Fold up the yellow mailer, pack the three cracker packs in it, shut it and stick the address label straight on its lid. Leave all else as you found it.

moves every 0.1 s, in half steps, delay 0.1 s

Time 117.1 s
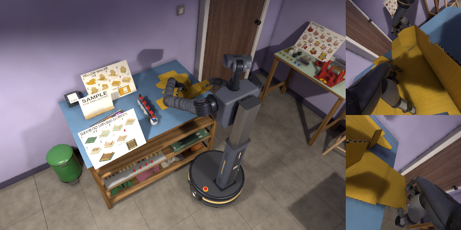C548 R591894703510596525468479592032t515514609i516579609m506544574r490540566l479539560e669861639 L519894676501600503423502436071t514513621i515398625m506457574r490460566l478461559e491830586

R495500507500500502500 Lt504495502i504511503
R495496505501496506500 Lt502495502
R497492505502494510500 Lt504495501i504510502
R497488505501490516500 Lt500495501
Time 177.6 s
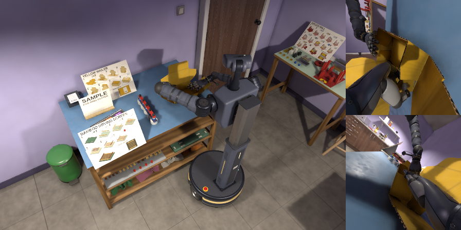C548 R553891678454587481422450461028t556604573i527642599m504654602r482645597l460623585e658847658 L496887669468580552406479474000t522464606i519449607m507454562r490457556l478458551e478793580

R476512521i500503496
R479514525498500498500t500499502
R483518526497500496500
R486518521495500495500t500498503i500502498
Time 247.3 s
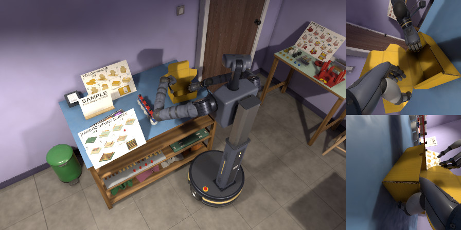C548 R545891683479578559406500467005t516535624i520555624m504556624r488555622l472555609e654831669 L494854663477586545422512439040t515481625i521426626m504426626r487425622l472423609e475831552

L507460505489472476500
Rt498513496l501499500 L507458505487474476500
L507460505487474478500
L507460505489472478500
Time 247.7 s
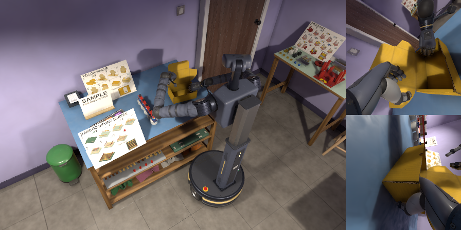C548 R545891683479578559406500467005t516535624i520555624m504556624r488555622l473555610e654831669 L496845663485593533439518423040t515481625i521426626m504426626r487425622l472423609e474828556

Rr500497499 L507460505489472476500e495478515
Rl500500499 L505460503487472476500e495476517
L505460503487472476500
L507460505489474478500
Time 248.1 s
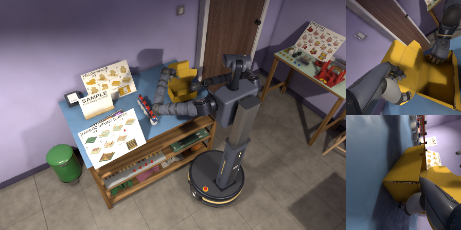C548 R545891683479578559406500467005t516535624i520555624m504556624r488555622l473555609e654831669 L497838663495597524458519411040t515481625i521426626m504426626r487425622l472423609e473824559

L506460507489472478500
L506460519496470480500
L507464533505468483500
Rl500501500 L507464542507466484500
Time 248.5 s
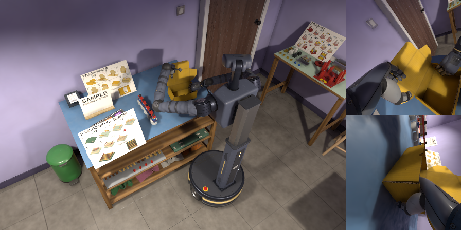C548 R545891683479578559406500467005t516535624i520555624m504556624r488555622l473555609e654831669 L500828667507598521485521404040t515481625i521426626m504426626r487425622l472423609e474821565

L507464544507466484500
L507464542509468484500
L508466541509468484500
L508464541509466486500
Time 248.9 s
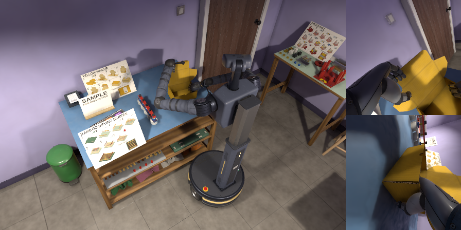C548 R545891683479578559406500467005t516535624i520555624m504556624r488555622l473556609e654831669 L501820676513595529512527405040t515481625i521426626m504426626r487425622l472423609e477820572

L505466544507466486500
L496484560506476489500
Rt498512496 L490502571503486495500
L492508549
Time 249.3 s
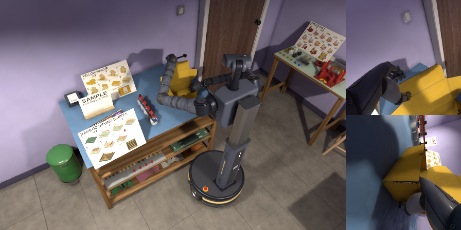C548 R545890683479578559406500467005t516535624i520555624m504556624r488555622l473556609e654832669 L501815687515593535531529410040t515481625i521426626m504426626r487425622l472423609e481818579

Rr500496498 L495506517
L498500500502500500500
hold
Rr501497499 L500504500
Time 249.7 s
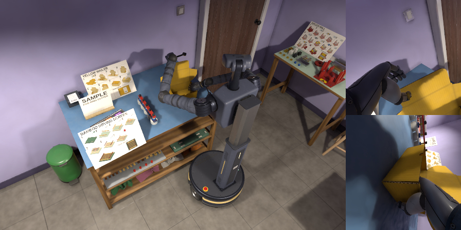C548 R544891683479578559406500467005t516535624i520555624m504556624r487555621l473556609e654831669 L501816691514592536532530410040t515481625i521426626m504426626r487425622l472423609e483818583

L506528499504498501500
Rt497512496 L512548498509496502500
L511554504507496503500
L507544513
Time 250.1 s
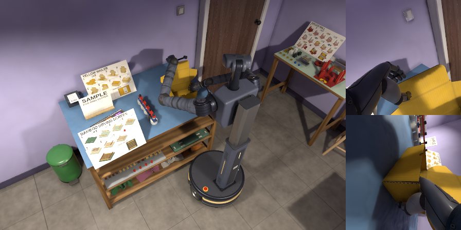C548 R544891683479578559406500467005t516535624i520555624m504556624r488555621l473556609e654831669 L502824691512591540534534412040t515481625i521426626m504426626r487425622l472423609e484824581

L504528511
hold
hold
hold
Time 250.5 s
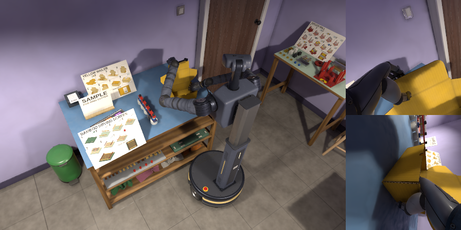C548 R545891683479578559406500467005t516535624i520555624m504556624r488555621l473556609e654831669 L503827692512591540534534412040t515481625i521426626m504426626r487425622l472423609e485826581

L500500502
hold
Lt500494500i500506500m500505500r500505500l500504500
hold
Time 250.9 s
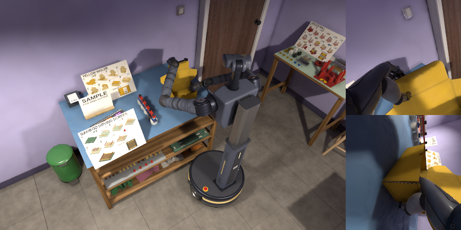C548 R545891683479578559406500467005t516535624i520555624m504556624r488555621l473556609e654832669 L503827692512591540534534412040t515481625i521426626m504426626r487425622l472423609e485826581

Li500507500m500506500r500505500l500504500
Lt500495500i500507500m500506500r500506500l500505500
Lt500495500i500507500m500506500r500506500l500505500
Lt500495500i500507500m500506500r500506500l500505500
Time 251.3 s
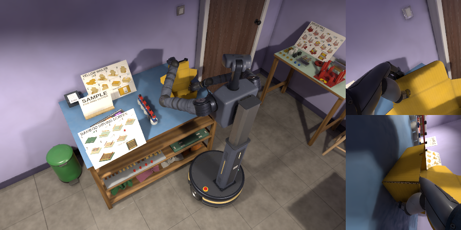C548 R544891683479578559406500467005t516535624i520555624m504556624r488555621l473556609e654832669 L503827692512591540534534412022t515473625i521436626m504435626r487434622l472430610e485826581

Lt500495500i500507500m500506500r500506500l500505500
Lt500495500i500507500m500506500r500506500l500506500
Lt500495500i500507500m500506500r500506500l500506500
Lt500495500i500507500m500506500r500506500l500506500
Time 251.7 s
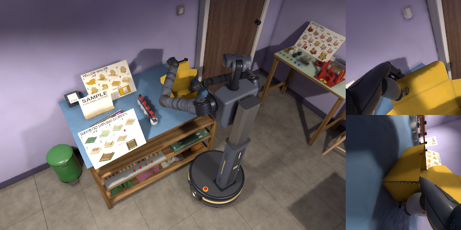C548 R544891683479578559406500467005t516535624i520555624m504556624r488555622l473556609e654832669 L503827692512591540534534412010t515468625i521443626m504441626r487440622l472436610e485826581

Lt500499500i500502499m500506500r500506500l500506500
Li500502498m500506499r500506500l500506500
Lt501490497i500507498m500501499r500508500l500511500
Lt501484495i500508497m500500498
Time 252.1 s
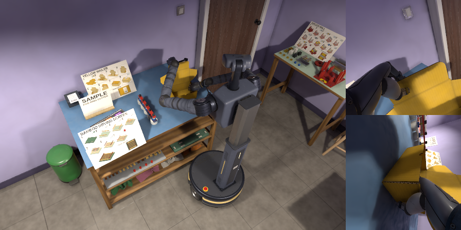C548 R544891683479578559406500467005t516535624i520555624m504556624r488555622l473556609e653831669 L503827692512591540534534412006t515469625i521447626m504448625r487448622l472443610e485826581

Lt501481494i499509497m500500499
Lt501483494i499510496m500501499
Lt501483494i499507497l501502499
hold
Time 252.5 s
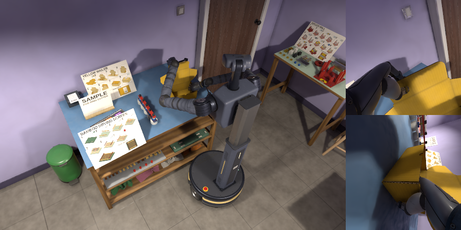C548 R545891683479578559406500467005t516535624i520555624m504556624r488555621l473556609e653831669 L503827692512591539534533412001t515465624i521450625m504449624r487452622l472450610e485826581

Lt501484495i499506498r500501499
hold
Lr501503498
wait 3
L500502492509500504500r500501499
L507502476522500510500e485528458
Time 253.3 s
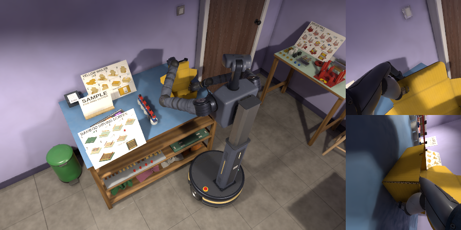C548 R544891683479578559406500467005t516535624i520555624m504556624r488555621l473556609e653831669 L503827692512591540534534412002t515466625i521449626m504449624r488453621l472450609e485826581

L513504463531498512500
R503506504 L514506460535500511500
L515510464535500513500
Rr500496498 L514518469533500514500
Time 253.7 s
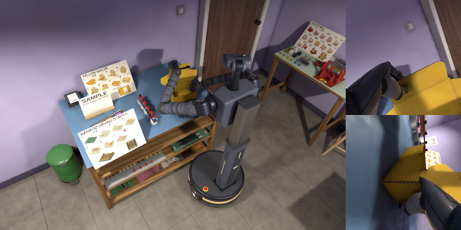C548 R544891683480578559406500467006t516535624i520555624m504556624r488555622l473556609e653831669 L505827685505580560530556422002t515466625i521449626m504449624r487452621l472450610e482834570

L513522475533500514500
L510524480535498513500
L509526482535498511500
L509528486535500511500
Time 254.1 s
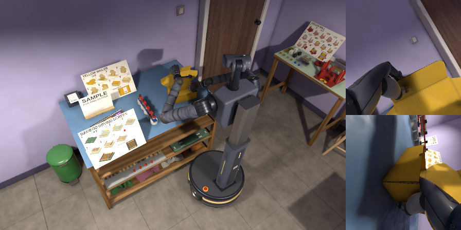C548 R545891683480579558405500468006t516534624i520554624m504556624r487555621l473556609e653831669 L508830679497560580522578442000t515464624i521449626m504449624r487451622l471450610e489850556

L506532491535500513500
L505536493535498511500
L505538495535498511500
L505540497533500512500t501487496m500501500r501504498l502503499
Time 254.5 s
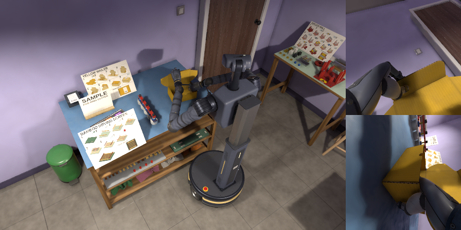C548 R545891683480579558405500468006t516534624i520554624m504556624r487555621l473556609e653831669 L509833676492536593513593465000t515463624i521449626m504448624r487450622l471449610e507867549

L502550502531500510500
Rr501497499 L497568507526498509500
L495578515517498505500
L493572526508498500500e563500536
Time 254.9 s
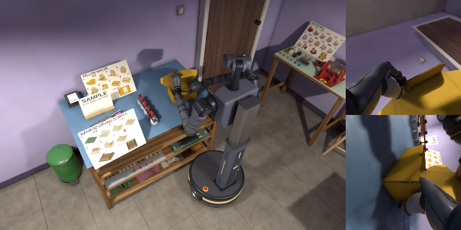C548 R545891683480579558405500468006t516534624i520554624m504556624r488555621l473556609e653831669 L509842677490518598505598482000t515463624i521449626m504448624r486449622l472451609e532876552

L491558526m500503498r502505498e517496523
L493546518t502487495i499511496m500504498r502507497l501502499
hold
L499528506492500491500
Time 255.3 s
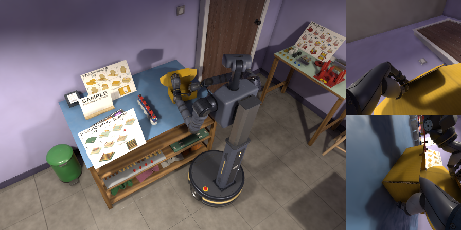C548 R545891683480579559405500468006t516534624i520554624m504556624r488555621l473556609e653831669 L507847680489512599503599488004t514462624i521445627m503441626r486442624l471448610e540876558

L499528504m501508497r502509496
hold
hold
Rt497513496
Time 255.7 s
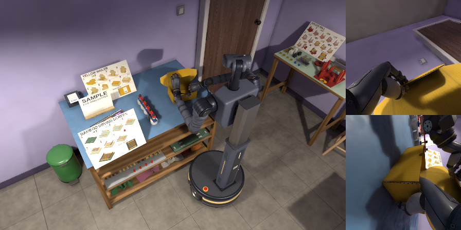C548 R545891683480579559405500468006t516534624i520554624m504556624r488555621l473556609e653831669 L507847680489512599503599488004t515462623i521445627m504441626r487442624l472447610e541876558

Lr501508497
R498502502500500500500
hold
hold
hold
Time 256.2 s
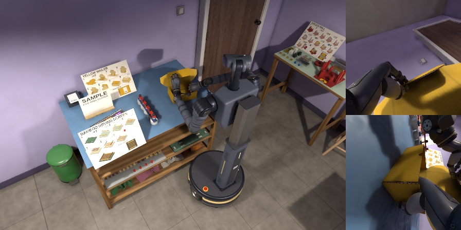C548 R545891683481580558405501468005t515534624i520554624m504556624r488555621l473556609e653831670 L507847680489512599503599488004t515462623i521445627m504441627r487441624l472447610e541876558

Rt499508498i500497499r500498499 L502522498t501492497i500508497m500505498r501505498l501502499
Rt500501500i500499500m500499500r500499500 L506518489t500499500i500501500m500501500r500501500l500501500
Rt500499500i500501500m500501500r500501500l500501500 L507514486t500501500i500499500m500499500r500499500l500499500e488506470
Rt500498500i500503500m500503500r500503500l500503500 L507510486t500502500i499498500m500498500r500498500l500498500
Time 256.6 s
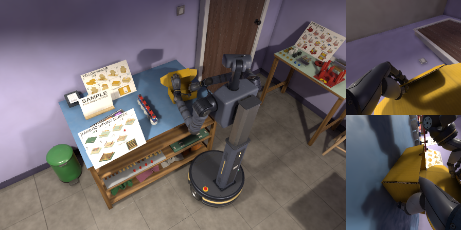C548 R545891683481579558405501468007t516533625i521555624m504556624r488555622l473556609e653831669 L508847678489514598504599487008t514463624i522442628m504439627r487440625l472446611e541876556

Rt499497499i500504500m500505500r500504500l500505500 L507502486t500503500i499498500m500498499r500497499l499495500
Rt499495499i500507500m500508500r500509500l500507500 L509494482495500497500t500505500i499493499m500495499r500494499l501493499
Rt499486500i500516501m500514501r500517500l500515501 L513466465484500493500t501516500i500480496m500488498r501485498l501480499
R500498502502500502500t500489500m500513501l501512501 L518436447473500489500t501522500i500473493m500482499r501483498l501475498
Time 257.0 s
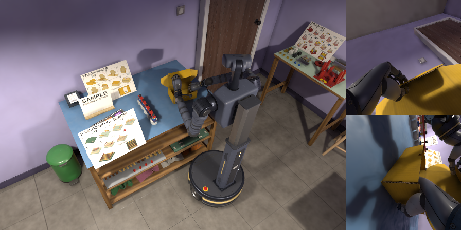C548 R545891683480579558405500468017t515529624i521560624m504562624r488562622l473563609e653831669 L510846674490518598506598483017t514468624i520438628m504435626r487435624l472440610e539877550

R500476500507498503500i500511501l500511500 L517434441469500488500t501527501i500468494m500477500r501479498l498475499
R500450500t500498500m500504500l500506499 L509450445467500490500t500517500i500483500m500484500r500485499l500485499
R500420502 L503466454464498493500t500508500i500496503
R503402504 L498478460462496494500l502499500
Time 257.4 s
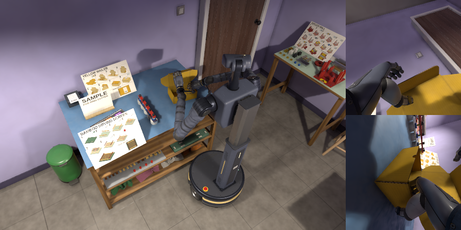C548 R545883683479577560406500467039t515519624i521574625m504574625r488574622l473576609e654829670 L513834661491541591514591461070t515495625i520407623m504412626r487412622l472412609e511871537

R502396500 L494482460462496496500
R504402497498502500500 L492482461462498496500
R513422493490514502500e510460510 L492482463460498496500l500499500
R527446490482526504500 L492482463460498496500l499498500
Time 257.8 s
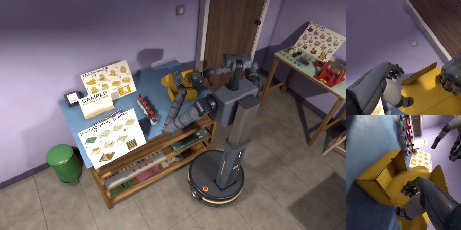C548 R546860683481578559404498471040t515519624i521574625m504574625r488575622l473577609e657816674 L511830651492568573519573434069t515495624i520411625m504411625r487410622l473411609e486852536

R534458489480530504500 L494482462462498494500l499497499
R534460489478530504500 L495482464462496494500
R534458489478530504500 L494482462462496496500
R534458487480530504500 L494482462462498496500
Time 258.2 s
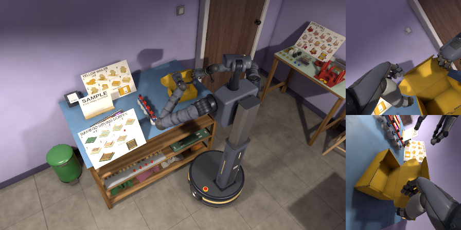C548 R554851680490587549401492494040t515519625i521574625m504574625r488575622l473577609e661814674 L510827642493586551523551417069t515495624i520411625m504411625r487410622l473411609e478840541

R534460489480532504500 L492484463462498496500
R534460489478532504500 L493484465460498494500e476442533
R534458489478530504500 L495482464460498494500e478442533
R534458489480530502500 L495482464462498496500
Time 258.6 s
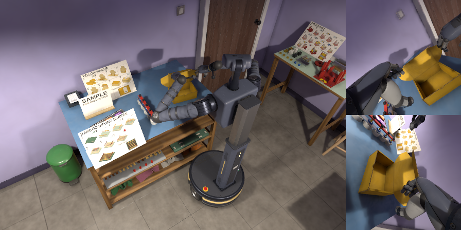C548 R562842677497593536402489519040t515519625i521574625m504574625r488575622l473577609e665810674 L509824633496597524526524407069t515495624i520411625m504411625r487410622l473411609e473828548

R534460489480530502500 L495484464462498496500e486454529
R534458489478530504500 L493486467464496495500e484446520
R534458489478530504500 L496492478479498496500e492462510
R536458488480530502500 Le498488502
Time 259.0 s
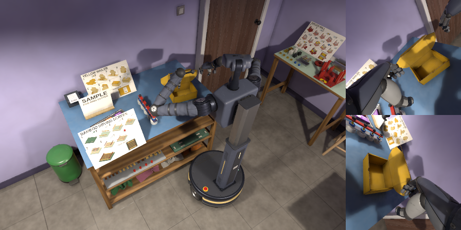C548 R570833674500598521410491542040t515519625i521574625m504574625r488575622l473577609e668806673 L508821625500600501529501404069t515495624i520411625m504411625r487410622l473411609e470819552

R536460488480530502500 L500500500498500500500
R534460489478530504500
R534460489478530504500
R535462491480528504500
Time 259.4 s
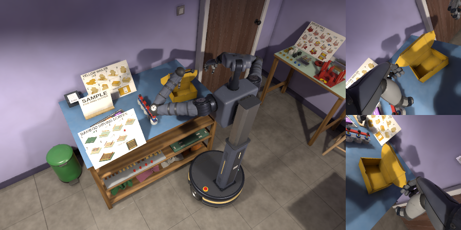C548 R578824671500600505422497563040t515519625i521574625m504574625r488575622l473577609e671802673 L508821625499600500529500404069t515495624i521411625m504411625r487410622l473411609e470818553

R521476494488518502500
R507492496496506499500
R500500500
hold
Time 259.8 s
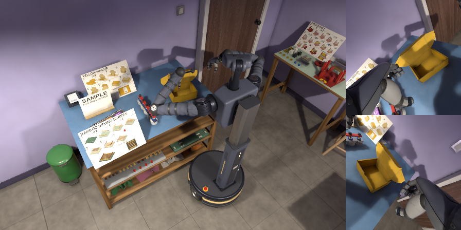C548 R581821670500600500428500569040t515519625i521574625m504574625r488575622l473577609e672801672 L508821625499600500529500404069t515495624i520411625m504411625r487410622l473411609e470818553

hold
R500500500
L502498498
L503498495
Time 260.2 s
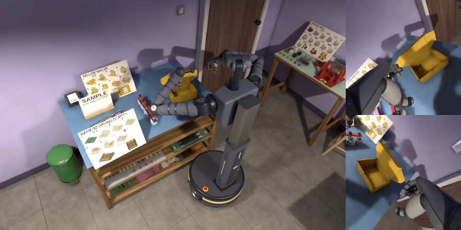C548 R581821670500600500427500569040t515519625i521574625m504574625r488575622l473577609e672801672 L508821625499600500529500404069t515495624i520411625m504411625r487410622l473411609e470818553

L501498496
hold
hold
hold
R500492500e502488500 L500492500e500492498
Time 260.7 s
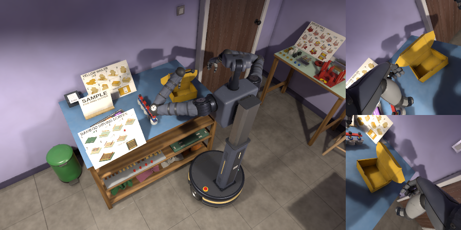C548 R580821670500600500427500569040t515519625i521574625m504574625r488575622l473577609e672801672 L508821625499600500529500404069t515495624i520411625m504411625r487410622l473411609e470818552

R500478500e502472500 L500478500e500476498
R500462500e502460500 L502464500e500462498
R502452498e500454500 L502452498e498454500
R502446498e498452500 L500444498e499452504
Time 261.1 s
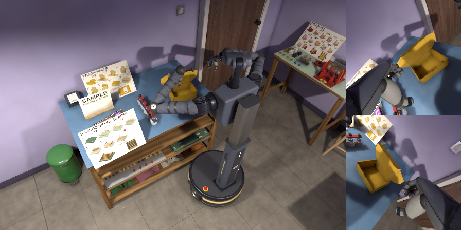C548 R580816670500600500427500569040t515519625i521574625m504574625r488575622l473577609e672795672 L508816625499600500529500404069t515495624i520411625m504411625r487410622l473411609e470813552

R500450500e498454500 L500450500e499454504
R498458502e500458500 L500458500e500458502
R500464500e500462500 L500464500e500462498
R500472498e504466499 L500472500e501466494
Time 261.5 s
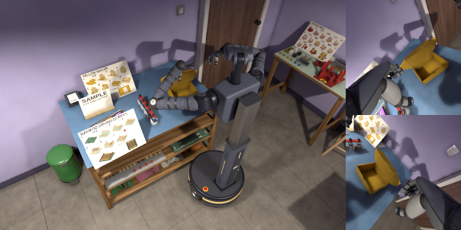C548 R580806670500600500427500569040t515519625i521574625m504574625r488575622l473577609e672785673 L508805625499600500529500404069t515495624i520411625m504411625r487410622l473411609e470803553

R500486500 Le501482494
hold
L500500500
hold
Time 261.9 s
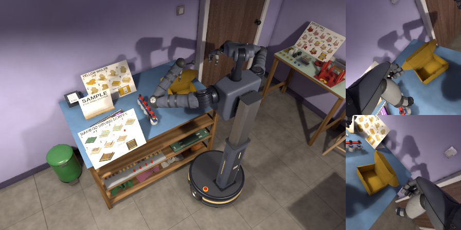C548 R580802670500600500427500569040t515519625i521574625m504574625r488575622l473577609e672781672 L508802624499600500528500404069t515495624i520411625m504411625r487410622l473411609e470799552

hold
hold
B496500505
B490500515
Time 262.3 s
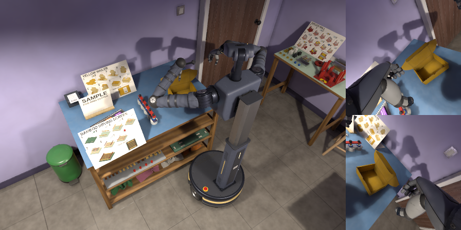C548 R580802670500600500427500569040t515519625i521574625m504574625r488575622l473577609e672781672 L508802625499600500529500404069t515495624i520411625m504411625r487410622l473411609e470799552

R501498496 B483500527
B476499537
R500496492 L500498492 B469499547
L500498492 B463498554
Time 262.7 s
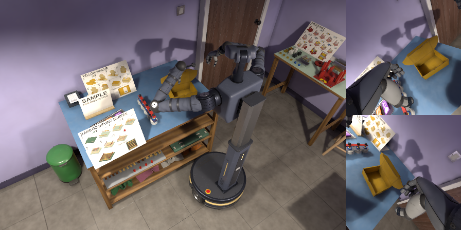C548 R576802663500600500423500563040t515519625i521574625m504574625r488575622l473577609e667781671 L507802612499600500535500406069t515495624i520411625m504411625r487410622l473411609e474799537

R501498496 B459498562
B455497568
B451497573
L502498498 B448496575
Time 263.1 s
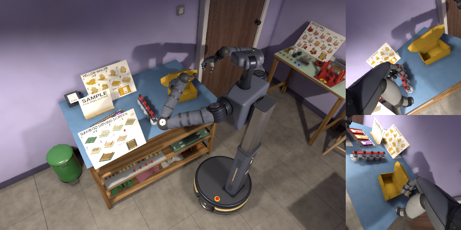C548 R566802640500600500412500548040t515519625i521574625m504574625r488575622l473577609e654781666 L508802578499600500552500415069t515495624i520411625m504411625r487410622l473411609e489799498

R502498498 B447496577
B447496578
R502500502 B448496576
B450496574
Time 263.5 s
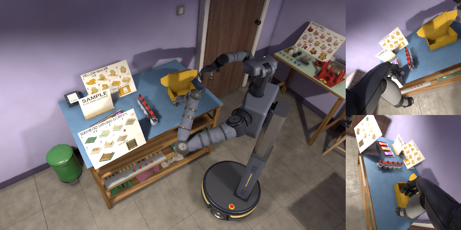C548 R560802606500600500403500523040t515519625i521574625m504574625r488575622l473577609e636781654 L520802531499600500573501431069t515495624i520411625m504411625r487410622l473411609e528799444

B452496570
B456497565
B460497557
B465498550
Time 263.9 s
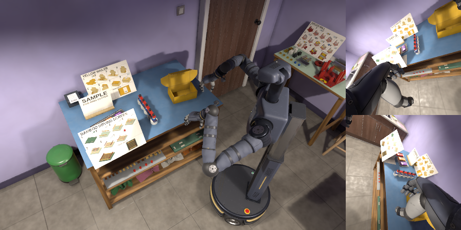C548 R562802579500600500400500502040t515519625i521574625m504574625r488575622l473577609e626781642 L539802497499600500586501448069t515495624i520411625m504411625r487410622l473411609e563799415

R499502504 B471498541
L497500505 B478499531
R497502505 B485499521
L495502505 B492499512
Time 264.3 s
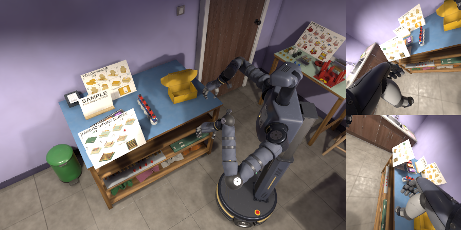C548 R566802565500600500400500490040t515519625i521574625m504574625r488575622l473577609e623781636 L553802481499600500591501459069t515495624i520411625m504411625r487410622l473411609e583799404

R497502505 L495502505 B500499506
B508499504
B515499507
B522500512
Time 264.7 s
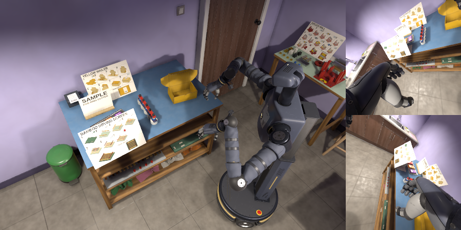C548 R565802564500600500401500489040t515519625i521574625m504574625r488575622l473577609e620781636 L552802480499600500591501460069t515495624i520411625m504411625r487410622l473411609e581799404

B529500517
B536500519
B543500520
B549501523
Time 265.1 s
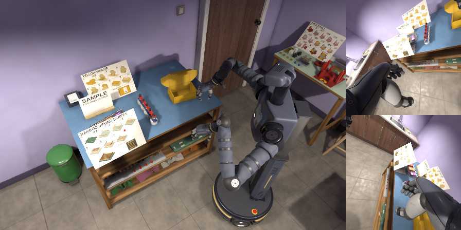C548 R552802563500600500401500486040t515519625i521574625m504574625r488575622l473577609e607781636 L541802478499600500593501462069t515495624i520411625m504411625r487410622l473411609e573799403

L496502501 B554501525
R496500499 B558502526
R497500496 B562502527
B566502528
